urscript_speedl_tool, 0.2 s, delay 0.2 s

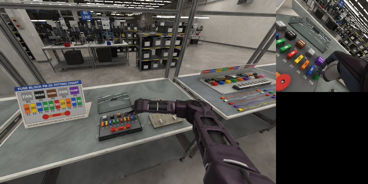R -27 525 449, 0 100 0, -25 0 97, 0, tips 13 36 103, 14 44 103, 5 37 60, -8 34 53, -18 33 48. Base. Head -14 35. Camera 605, 0 58 81, 100 0 0

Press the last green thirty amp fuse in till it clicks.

speedl(in_tool([0.003, -0.004, 0.076, 0.00, 0.00, 0.00]), a=5)
rq_move(251)
set_thumb([0.000, 0.000, 0.000])
set_index([0.000, 0.000, 0.000])
set_middle([0.000, 0.000, 0.000])
set_ring([0.000, 0.000, 0.000])
set_little([0.000, 0.000, 0.000])
set_base([0.000, 0.000, 0.00])
set_head([0.00, 0.00])
